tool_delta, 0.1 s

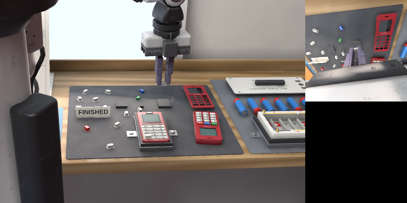R 53 487 1060, 0 100 1, 96 0 26, 12. Base. Camera 554, 2 46 89, 100 -5 0

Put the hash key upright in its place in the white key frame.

R438483498500500505498
